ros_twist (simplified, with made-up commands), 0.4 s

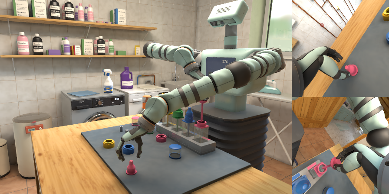R 319 123 1109, 0 0 -100, -26 96 0, 15, tips 12 26 104, 18 53 105, 4 53 105. L 673 140 935, 0 0 -100, -97 26 0, 44, tips 13 -11 105, 18 -68 105, 4 -68 105. Base. Camera 979 761 1284, -50 -84 -19, -86 51 0

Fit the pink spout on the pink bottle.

right_twist: {linear: {x: 0.000, y: 0.001, z: -0.164}, angular: {x: 0.00, y: 0.00, z: 0.00}}
right_gripper: {position: 0.000}
right_thumb: {thumb_x: 0.000, thumb_y: 0.000, thumb_z: 0.000}
right_index: {index_x: 0.000, index_y: 0.000, index_z: 0.000}
right_middle: {middle_x: 0.000, middle_y: 0.000, middle_z: 0.000}
left_twist: {linear: {x: 0.002, y: -0.002, z: -0.088}, angular: {x: 0.00, y: 0.00, z: 0.00}}
left_gripper: {position: 0.042}
left_thumb: {thumb_x: 0.000, thumb_y: -0.007, thumb_z: 0.001}
left_index: {index_x: 0.000, index_y: 0.008, index_z: 0.000}
left_middle: {middle_x: 0.000, middle_y: 0.006, middle_z: 0.000}
cmd_vel: {linear: {x: 0.000, y: 0.000}, angular: {z: 0.000}}
